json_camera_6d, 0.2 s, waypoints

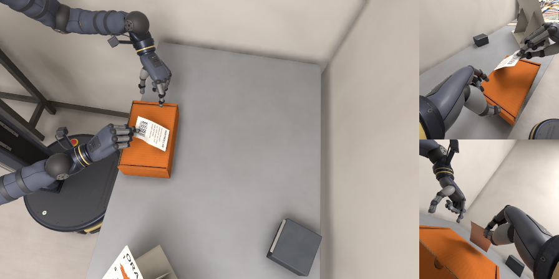R -220 -21 847, 77 -13 63, 47 -55 -69, 0, tips 16 42 123, 17 52 125, 6 45 64, -10 43 57, -22 41 52. L -189 -139 935, -23 73 65, -78 -54 33, 47, tips 15 -4 124, 15 -89 126, 6 -44 74, -10 -40 66, -22 -39 59. Base. Camera 1732, 2 -41 -91
{"right": {"position": [-0.220, -0.021, 0.847], "rotation": [-0.438, -0.823, 0.362, 0.471, -0.553, -0.687], "gripper": 0.000, "thumb": [0.016, 0.042, 0.123], "index": [0.017, 0.052, 0.125], "middle": [0.006, 0.045, 0.064], "ring": [-0.010, 0.043, 0.057], "little": [-0.022, 0.041, 0.052]}, "left": {"position": [-0.189, -0.139, 0.935], "rotation": [-0.588, 0.425, -0.688, -0.775, -0.538, 0.331], "gripper": 0.047, "thumb": [0.015, -0.004, 0.124], "index": [0.015, -0.089, 0.126], "middle": [0.006, -0.044, 0.074], "ring": [-0.010, -0.040, 0.066], "little": [-0.022, -0.039, 0.059]}, "base": [0.000, 0.000, 0.000]}

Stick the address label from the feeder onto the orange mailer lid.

{"right": {"position": [-0.222, -0.016, 0.860], "rotation": [-0.438, -0.823, 0.362, 0.471, -0.553, -0.687], "gripper": 0.000, "thumb": [0.018, 0.054, 0.119], "index": [0.019, 0.040, 0.120], "middle": [0.006, 0.045, 0.064], "ring": [-0.010, 0.043, 0.056], "little": [-0.022, 0.042, 0.051]}, "left": {"position": [-0.183, -0.113, 0.921], "rotation": [-0.715, 0.360, -0.599, -0.670, -0.598, 0.440], "gripper": 0.047, "thumb": [0.015, -0.005, 0.124], "index": [0.015, -0.089, 0.125], "middle": [0.006, -0.044, 0.074], "ring": [-0.010, -0.040, 0.065], "little": [-0.021, -0.039, 0.059]}, "base": [0.000, 0.000, 0.000]}
